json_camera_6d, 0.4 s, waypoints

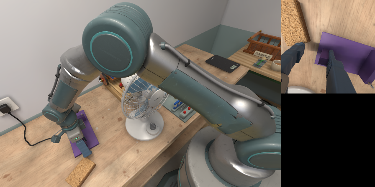R -276 230 664, 5 71 70, -55 -57 61, 66. Base. Camera 658, -4 -71 -70
{"arm": {"position": [-0.276, 0.230, 0.664], "rotation": [-0.832, 0.418, -0.365, -0.553, -0.565, 0.612], "gripper": 0.066}, "base": [0.000, 0.000, 0.000]}

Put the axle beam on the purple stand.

{"arm": {"position": [-0.283, 0.131, 0.570], "rotation": [-0.832, 0.417, -0.366, -0.552, -0.565, 0.613], "gripper": 0.066}, "base": [0.000, 0.000, 0.000]}
